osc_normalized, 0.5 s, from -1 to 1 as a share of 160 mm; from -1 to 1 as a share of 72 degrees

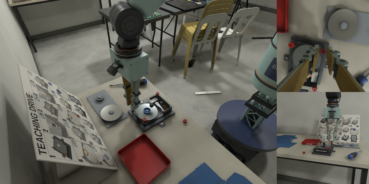R 949 -226 855, 0 0 -100, 6 -100 0, 23. Base. Camera 1180 197 1360, -39 -62 -68, -84 55 -3

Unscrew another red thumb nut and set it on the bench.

[-0.001, 0.000, 0.004, 0.000, 0.000, -0.030, 0.91, 0.000, 0.000, 0.000]
